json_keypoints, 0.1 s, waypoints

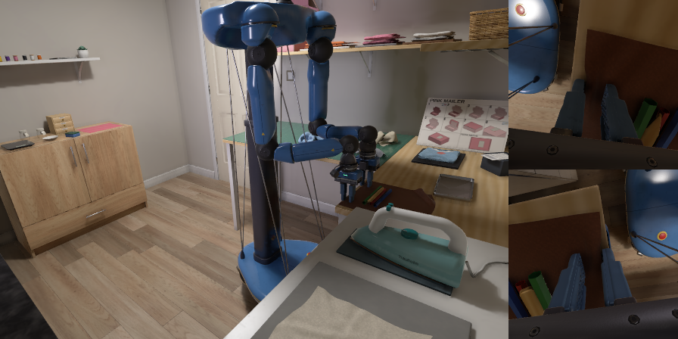R 376 -68 813, 3 0 -100, -100 0 -3, 23. L 379 110 813, 3 0 -100, 100 1 3, 22. Base. Camera 831 -1129 1380, -63 69 -36, 76 65 -6
{"right": {"points": [371.5, -68.1, 932.7, 396.9, -68.0, 813.5, 354.3, -68.1, 812.1]}, "left": {"points": [375.4, 110.7, 932.8, 400.6, 110.6, 813.6, 358.3, 110.3, 812.1]}, "base": [0.0, 0.0, 0.000]}

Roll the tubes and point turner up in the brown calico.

{"right": {"points": [371.7, -68.7, 930.6, 393.6, -68.2, 811.2, 357.0, -68.3, 810.1]}, "left": {"points": [376.3, 110.9, 931.9, 396.8, 110.7, 812.4, 362.3, 110.5, 811.5]}, "base": [0.2, 0.2, 0.000]}
